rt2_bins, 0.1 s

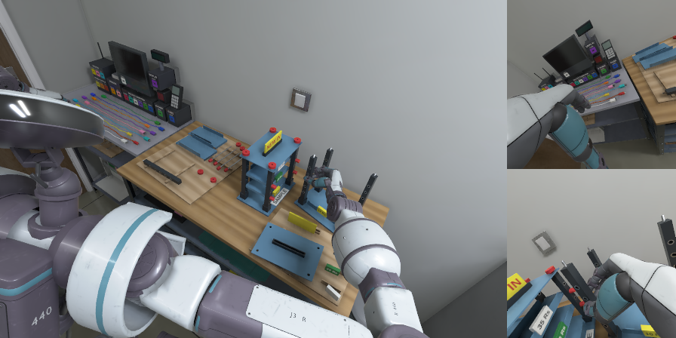R 673 -506 173, 49 73 -47, 85 -53 6, 14, tips 22 40 153, 34 76 154, 9 74 154. L 599 550 242, -1 0 -100, -100 0 1, 119, tips 21 14 152, 30 -130 154, 6 -130 154. Base. Camera -126 -452 890, 72 16 -67, 26 -96 5

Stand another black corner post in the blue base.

0 128 128 128 128 128 128 255 127 127 129 128 128 128 128 128 128 128 128 128 128 128 128 0 128 128 128 128 128 128 128 128 128 128 128 128
